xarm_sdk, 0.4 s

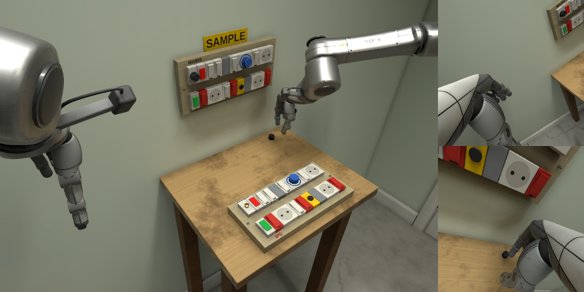R 680 -225 103, 6 13 -99, 92 -39 0, 18, tips 15 26 134, 16 75 135, 7 47 80, -11 44 71. L 502 364 315, 0 0 -100, -100 0 0, 104, tips 9 10 133, 25 -112 135, 6 -113 135, -11 -113 131. Base. Camera 140 355 605, 67 -43 -60, -56 -83 -2
right.set_servo_cartesian([680.2, -224.8, 102.6, 179.7, -8.1, 67.0])
right.set_gripper_position(149)
right.move_thumb(14.6, 26.3, 133.8)
right.move_index(16.2, 74.9, 135.2)
right.move_middle(7.1, 46.7, 80.2)
right.move_ring(-10.6, 43.6, 71.5)
left.set_servo_cartesian([501.9, 364.2, 315.1, 179.9, -0.1, -90.0])
left.set_gripper_position(850)
left.move_thumb(8.8, 9.9, 133.1)
left.move_index(24.9, -112.5, 134.8)
left.move_middle(6.5, -112.6, 135.3)
left.move_ring(-11.4, -113.2, 131.3)
base.move(0.0, 0.0, 0.0)

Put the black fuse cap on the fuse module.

right.set_servo_cartesian([742.0, -254.8, 51.8, 180.0, -11.4, 56.8])
right.set_gripper_position(151)
right.move_thumb(13.9, 26.3, 133.8)
right.move_index(16.0, 75.1, 135.2)
right.move_middle(7.1, 46.6, 80.2)
left.set_servo_cartesian([502.3, 364.2, 314.6, 179.8, -0.1, -90.0])
base.move(0.0, 0.2, 0.0)
